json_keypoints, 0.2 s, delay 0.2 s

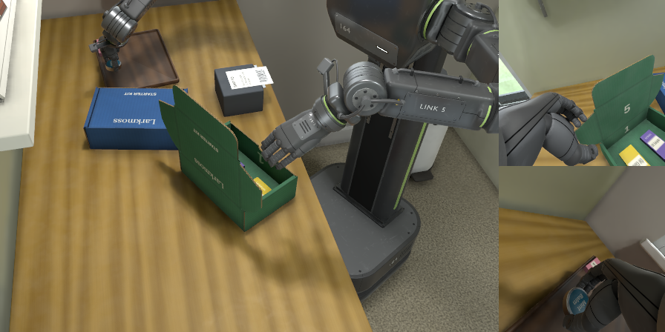R 533 -554 42, 0 -1 -100, -14 -99 1, 38, tips 13 9 104, 17 60 105, 3 61 105, -10 54 102, -23 74 92. L 559 151 265, -7 -42 -91, -99 14 0, 36, tips 12 -15 104, 18 -64 105, 4 -64 105, -10 -64 102, -23 -66 92. Base. Camera 1058 618 958, -45 -50 -74, -75 66 1
{"right": {"points": [533.1, -553.1, 162.0, 537.0, -525.6, 41.7, 529.0, -583.3, 42.3], "thumb": [13.0, 9.3, 104.4], "index": [17.5, 59.6, 105.2], "middle": [3.3, 60.6, 105.3], "ring": [-10.4, 54.1, 102.3], "little": [-23.0, 73.6, 91.7]}, "left": {"points": [566.8, 200.9, 374.1, 531.4, 154.7, 265.5, 586.6, 146.7, 265.2], "thumb": [12.2, -15.3, 104.2], "index": [18.0, -63.8, 105.2], "middle": [3.6, -63.5, 104.9], "ring": [-10.2, -64.3, 102.2], "little": [-22.8, -66.1, 91.6]}, "base": [0.0, 0.0, 0.000]}

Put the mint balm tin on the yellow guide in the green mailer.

{"right": {"points": [533.3, -552.7, 186.1, 536.0, -532.5, 65.9, 530.0, -575.4, 66.3], "thumb": [13.0, 23.1, 103.4], "index": [17.4, 51.5, 104.2], "middle": [3.5, 55.8, 103.7], "ring": [-10.3, 53.0, 102.1], "little": [-22.9, 72.3, 91.7]}, "left": {"points": [566.4, 201.3, 374.1, 530.9, 155.2, 265.5, 586.3, 147.1, 265.3], "thumb": [12.4, -15.0, 104.2], "index": [18.0, -63.9, 105.1], "middle": [3.6, -63.6, 104.9], "ring": [-10.2, -64.5, 102.2], "little": [-22.8, -66.2, 91.6]}}
